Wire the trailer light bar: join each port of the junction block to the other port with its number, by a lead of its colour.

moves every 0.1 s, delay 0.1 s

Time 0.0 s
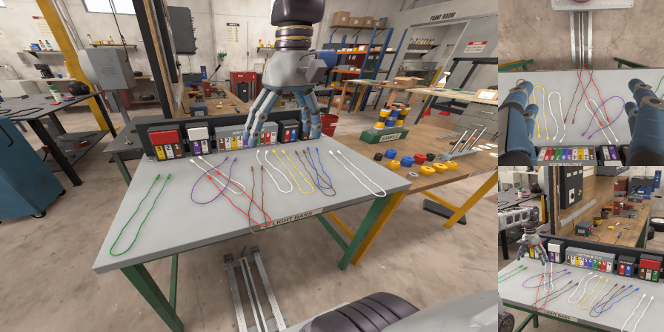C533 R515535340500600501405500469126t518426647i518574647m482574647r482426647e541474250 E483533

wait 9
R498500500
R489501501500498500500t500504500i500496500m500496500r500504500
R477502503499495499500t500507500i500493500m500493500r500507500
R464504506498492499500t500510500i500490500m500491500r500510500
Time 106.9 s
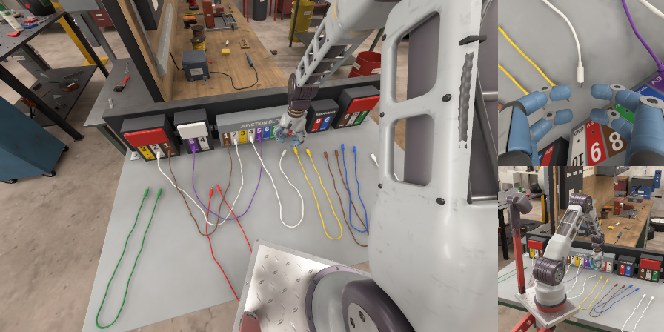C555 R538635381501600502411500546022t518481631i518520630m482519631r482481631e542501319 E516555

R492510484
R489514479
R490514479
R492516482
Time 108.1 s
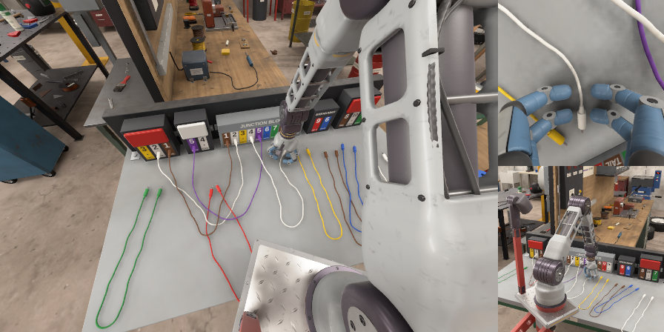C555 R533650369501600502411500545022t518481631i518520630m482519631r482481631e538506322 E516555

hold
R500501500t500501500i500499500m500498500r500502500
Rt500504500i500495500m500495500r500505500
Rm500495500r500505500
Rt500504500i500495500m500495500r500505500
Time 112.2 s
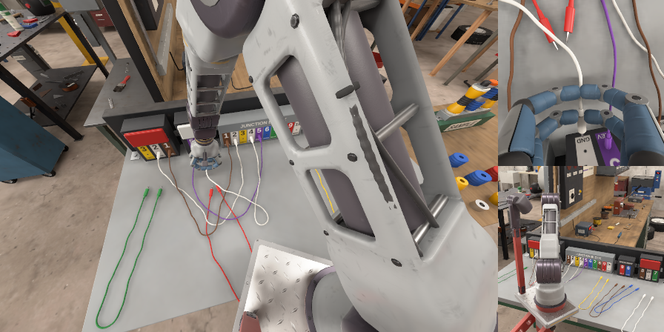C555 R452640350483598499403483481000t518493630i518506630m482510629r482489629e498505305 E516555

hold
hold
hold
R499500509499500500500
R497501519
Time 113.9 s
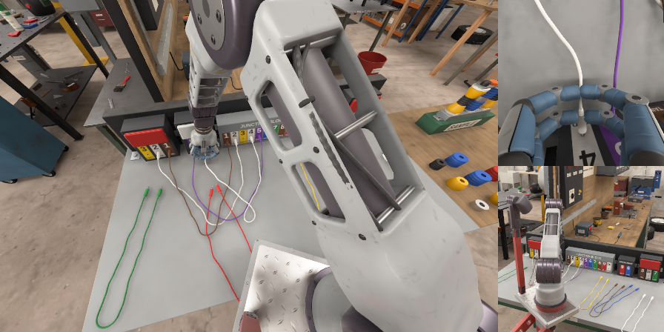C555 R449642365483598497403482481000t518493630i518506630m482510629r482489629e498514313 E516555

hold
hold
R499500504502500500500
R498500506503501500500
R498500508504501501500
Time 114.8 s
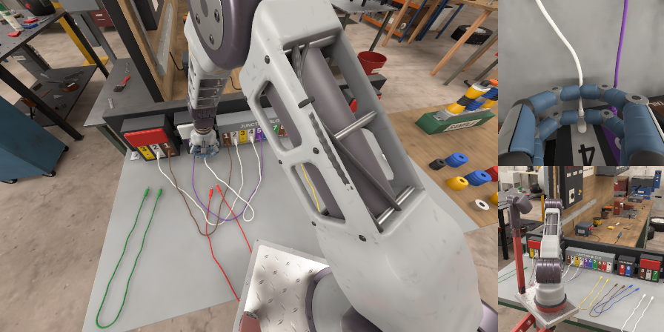C555 R448642368482598503403483481000t518493630i518506630m482510629r482489629e497513313 E516555

Rr500526481
hold
hold
R499498504
R500499502
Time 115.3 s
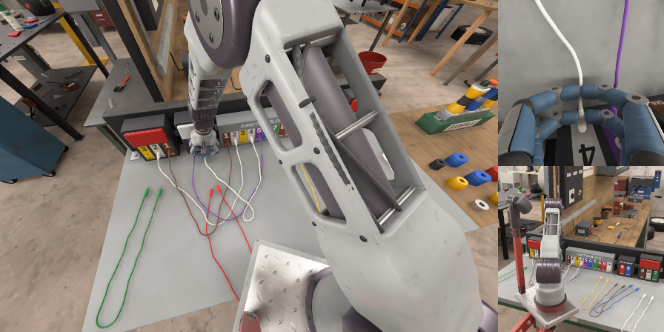C555 R448642368482598505403483481000t518493630i518506630m482511629r482490629e497513312 E516555

R500499500
R500499499
hold
hold
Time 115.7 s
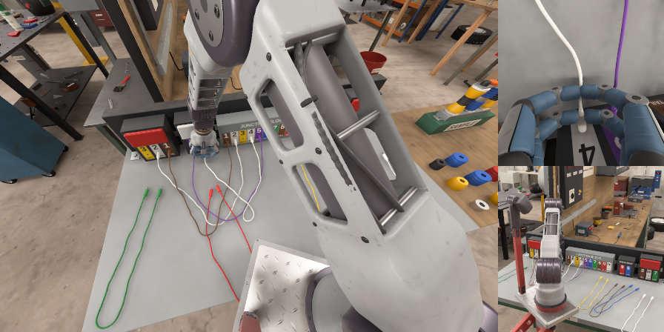C555 R448642367481598505403482481000t518493630i518506630m482511629r482490629e497512312 E516555

Rt501517486i500473478m500475481
R500500501t501508493i500484488m500484490r500516490
R500499501t501488503i500508502m500506503r500494503
R500498500t500474505i500527505m500523506r500477506
R501496499t500472506i500533506m500527506r500474506
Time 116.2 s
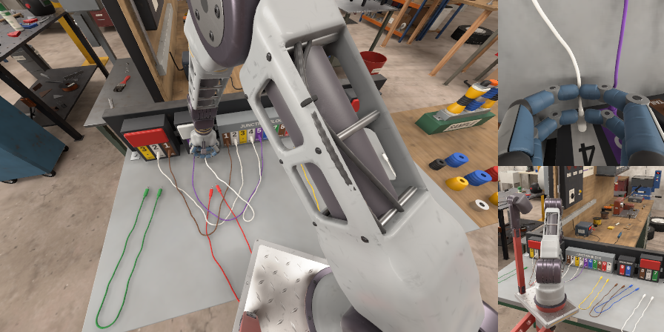C555 R448641368481598505403482481004t519487631i518508630m482513630r482487631e498512312 E516555

R502494498t500481503i500524504r500479504
R503490497t500494501i500510501m500509501r500491501
R505487496r500498500
R508484495t500501500m500499500
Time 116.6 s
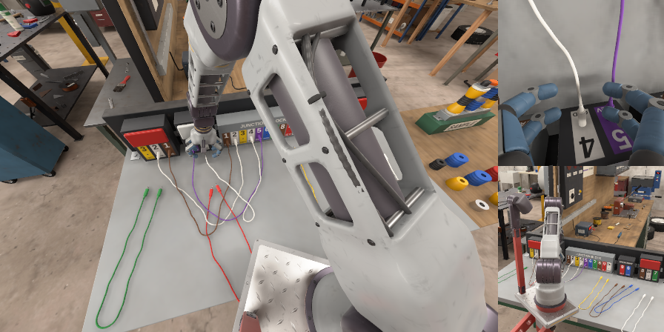C555 R449638367481598505403482481056t519464636i518536636m482537636r482464636e498510311 E516555

R512483494
R518484494500500499500
R523486495
R529489496500500498500
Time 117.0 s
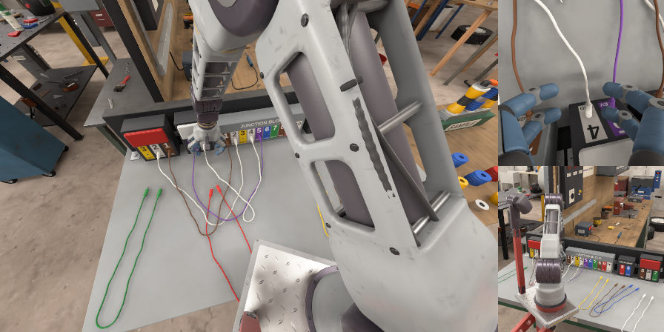C555 R455632365482598505403483481055t519465636i518536636m482536636r482464636e502504307 E516555

R534491497499500498500
R538494498499500498500
R541496500499500498500
R545498502499500497500
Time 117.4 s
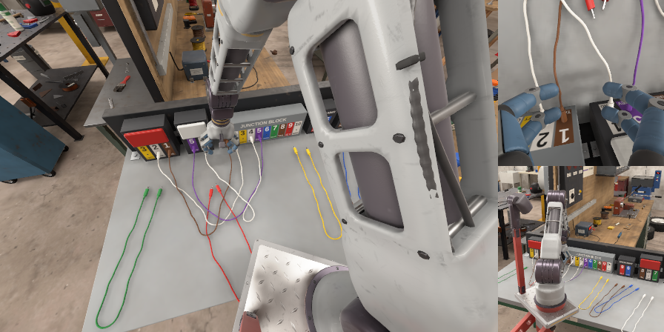C555 R469628363484599505403485481055t519465636i518536636m482536636r482464636e510498306 E516555

R549498505500500497500
R552499508500501497500
R554499510499501497500
R555500511499501496500
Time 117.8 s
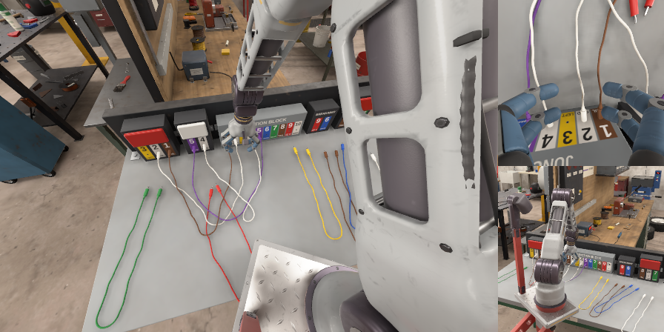C555 R489628366487599504402488482055t519465636i518536636m482536636r482464636e519495307 E516555

R555500512499500496500
R555501513499500497500
R555502514500501497500
R554504515500501496500
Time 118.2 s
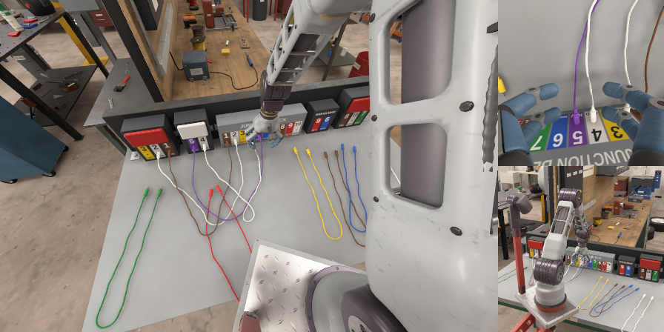C555 R515628372492600503402493483055t519465636i518536636m482536636r482464636e533495311 E516555

R553506516
R551509518499500497500
R548510518499500497500
R541511518500500497500
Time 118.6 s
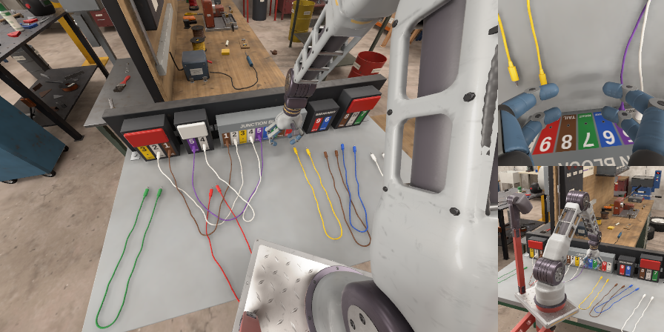C555 R533631378496600502402496483055t519465636i518536636m482536636r482464636e541497314 E516555

R535510515500501497500
R527508512
R520506509500500498500
R511503505
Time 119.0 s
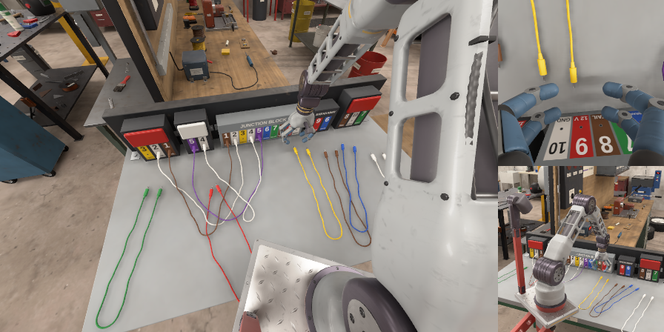C555 R548635384499600502401499484055t519465636i518536636m482536636r482464636e548503320 E516555

hold
R500500500
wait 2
Rt500507506i500493504m500493504r500507504
Rt500513506
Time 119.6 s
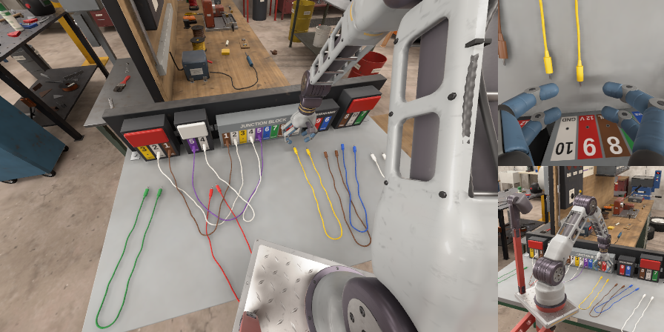C555 R548635385500600502401500484055t519465636i518536636m482536636r482464636e549503320 E516555

Rt500515505i500493504m500493504r500507504
Rt500516501i500493503m500493503r500507503
Ri500493503m500493503r500507503
Rt500505501i500492503m500492503r500508503
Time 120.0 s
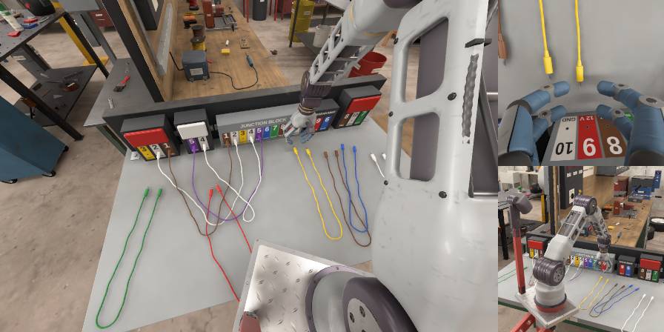C555 R548635385500600502401500484028t519483642i518527641m482527641r482472641e549503320 E516555

Rt500499503i500492503m500492503r500508503
Rt500495504m500492502r500508502
Ri500498503m500492502r500508502
Rm500493502r500507502
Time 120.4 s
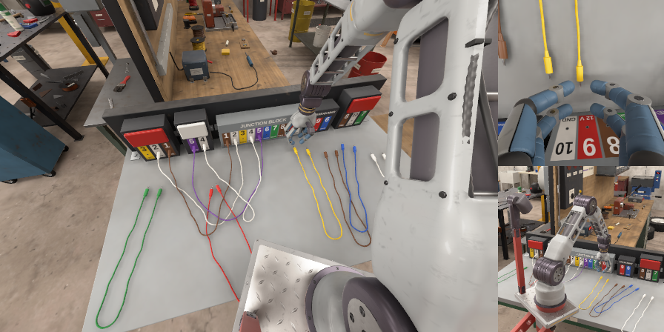C555 R548635385500600502401500484021t519482646i518519645m482518645r482481645e549503320 E516555

Rm500496502
hold
hold
R501502491499500500500
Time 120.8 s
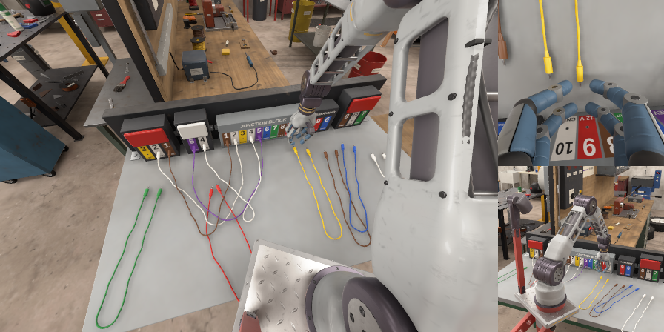C555 R548635385500600502401500484023t519481646i518520647m482513647r482487646e549503320 E516555

R503504483498500500500
R504506477497500499500
R504507477497500499500
R503510481497500500500
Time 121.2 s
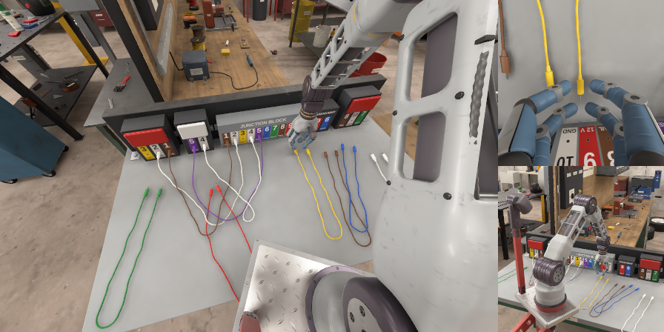C555 R550637377500600499401500483023t519481646i518520647m482513647r482487646e549501319 E516555

R503513486497500500500
R502516491
R501515495
R500513499
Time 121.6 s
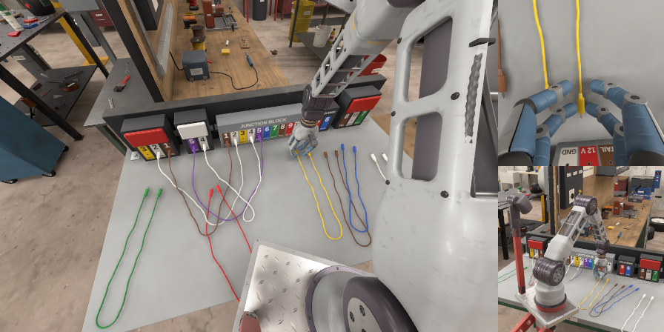C555 R551643372500600496401500484023t519481646i518520647m482513647r482487646e550504321 E516555

R500511500
R500509500
R500506500
hold
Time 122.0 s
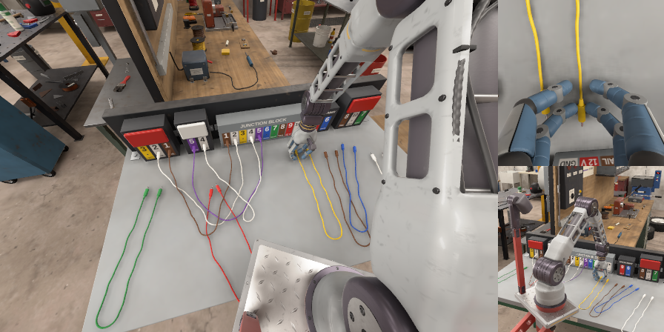C555 R551646373500600496401500483023t519481646i518520647m482513646r482487646e550506323 E516555

R500503500
R500503500499500500500
Rr500500501
hold
Rm500499501
Rt500520495i500485496m500483492r500517492
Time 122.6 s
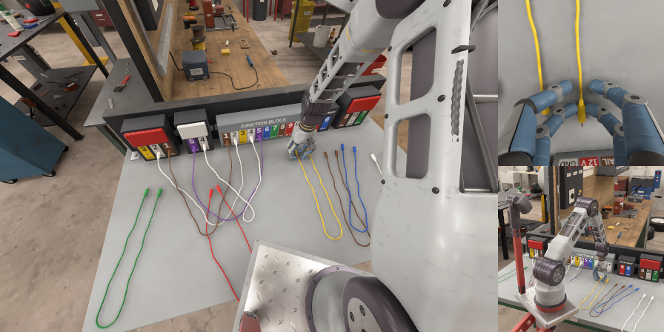C555 R551646373500600496401500483023t519481646i518520647m482513647r482487647e550506323 E516555

Rt500522494i500483494
Ri500484494m500485493r500515493
Ri500488495m500486494
hold
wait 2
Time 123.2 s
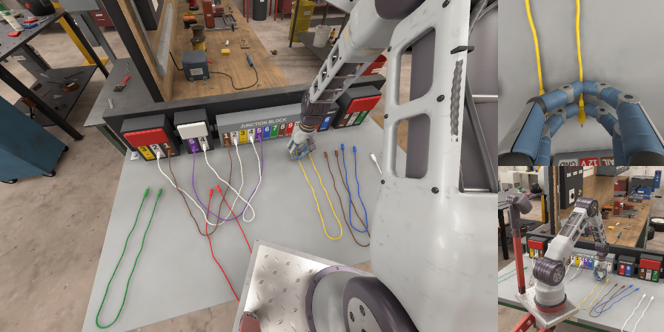C555 R551647373500600496401500483000t519497643i518509644m482511645r482489645e550506323 E516555

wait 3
R498496500
R496490499
R494482499
R491478498
R486473497501500500500
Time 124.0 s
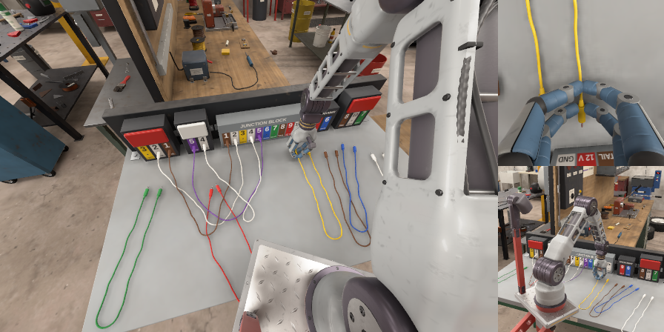C555 R549642372500600496401500483000t519497643i518509644m482511646r482489645e548502320 E516555

R479471495
R470472493501499500500
R461477491501499500500
R453484488501499500500
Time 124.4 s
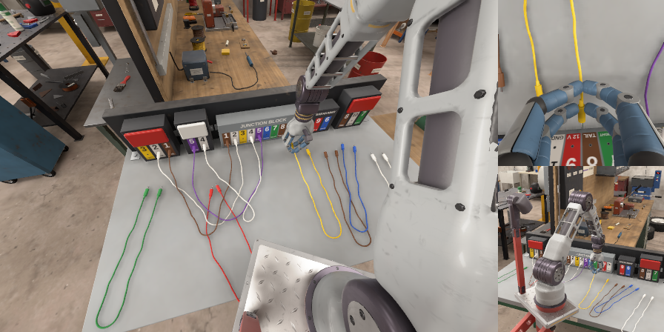C555 R541632370501600497401500483000t519497643i518509644m482511646r482489645e544496314 E516555

R449491486502499501500
R446497486
R446500486502499501500
R447505488
